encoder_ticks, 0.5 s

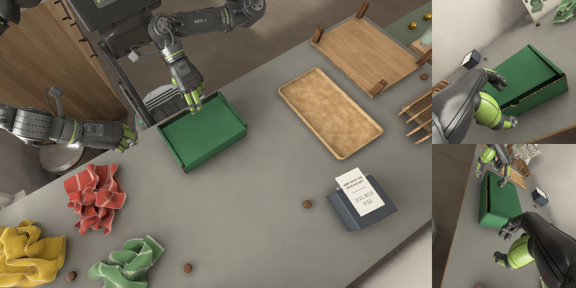R joints 46 72 -58 115 96 -49 -33, 403 -230 124, 3 8 -100, 43 90 8, 31, tips 15 23 124, 24 70 125, 6 70 125, -10 40 66, -21 39 59. L joints 51 22 -82 127 8 -103 87, 391 3 108, 16 -6 -98, -99 0 -16, 63, tips 15 -7 124, 24 -87 126, 6 -83 125, -9 -40 66, -21 -39 59. Torso joints 409. Base. Camera 807 -129 741, -36 17 -92, 56 83 -6
2570,2869,1393,3359,3142,1486,1671,31,15,23,124,24,70,125,6,70,125,-10,40,66,-21,39,59,2633,2294,1115,3488,2144,880,3037,63,15,-7,124,24,-87,126,6,-83,125,-9,-40,66,-21,-39,59,409,0,0,2048

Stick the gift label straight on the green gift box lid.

2570,2869,1393,3359,3142,1486,1671,31,15,24,125,24,70,125,6,70,125,-10,40,66,-21,39,59,2636,2294,1122,3493,2150,873,3034,64,15,-7,125,24,-87,126,6,-87,125,-9,-40,66,-21,-39,59,409,0,0,2048
